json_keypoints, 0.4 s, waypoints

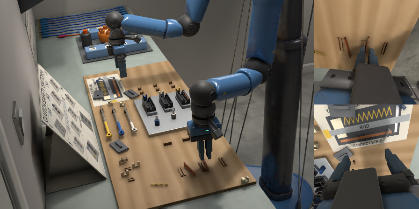R 528 -239 94, 0 0 -100, 0 -100 0, 94. L 389 419 59, -1 0 -100, -100 8 1, 12. Base. Camera 754 1453 890, -19 -84 -50, -96 26 -8
{"right": {"points": [527.9, -238.5, 214.0, 527.8, -181.5, 94.0, 527.8, -295.5, 94.0]}, "left": {"points": [389.8, 419.5, 178.7, 372.9, 420.2, 58.8, 405.3, 417.6, 58.6]}, "base": [0.0, 0.0, 0.000]}

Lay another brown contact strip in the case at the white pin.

{"right": {"points": [527.8, -238.6, 214.0, 527.8, -181.6, 94.0, 527.8, -295.6, 94.0]}, "left": {"points": [389.0, 419.7, 159.8, 372.9, 420.9, 39.8, 405.3, 418.4, 39.8]}, "base": [0.1, 0.0, 0.000]}
